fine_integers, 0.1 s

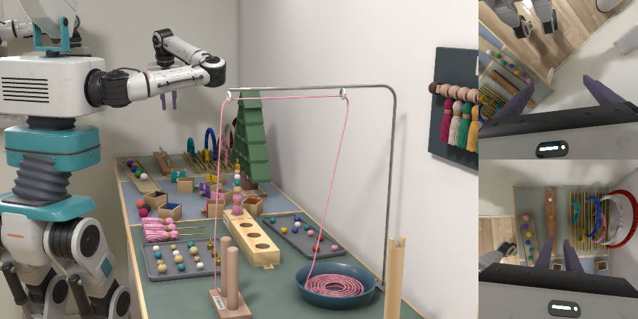R 479 -189 242, 25 7 -97, 42 -91 4, 27. L 420 180 289, 0 0 -100, 0 100 0, 128. Base. Camera -1427 -1182 548, 91 34 -23, 35 -94 0
47890,-18937,24151,-30260,-6787,-4109,2708,42006,18013,28889,13,-31410,20,12800,0,0,0

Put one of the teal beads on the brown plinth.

44122,-22780,25756,-30660,-5627,-3862,2708,42011,18013,28890,13,-31418,5,12800,-12,-2,0
